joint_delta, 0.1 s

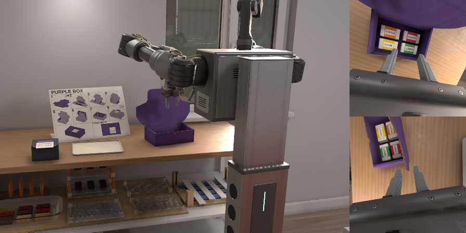R joints 99 6 -125 48 -39 50 -120, 689 -56 206, -5 51 -86, 100 9 -1, 26. L joints 104 22 -105 112 -68 -14 5, 552 115 214, 37 -13 -92, 8 -98 17, 45. Torso joints 760. Base. Camera -1328 832 647, 90 -35 -24, -36 -93 3

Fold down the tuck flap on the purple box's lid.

R498499499498501500499500 L527496537415536599444467 T501
